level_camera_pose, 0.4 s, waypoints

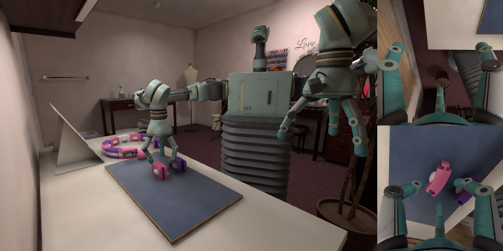R -107 269 649, 0 100 0, 83 0 56, 64, tips 0 -40 147, 35 20 146, -35 20 146. L 298 124 400, 0 100 0, -94 0 35, 142, tips 0 82 147, 71 -41 147, -71 -41 147. Base. Camera 356, 0 22 97, 100 2 0
R473567412500600500583500556064t500500500i500500500m500500500 L575531350500600500406500535142t500500500i500500500m500500500 B500500500

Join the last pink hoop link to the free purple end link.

R473574412500600500583500556064m501499500
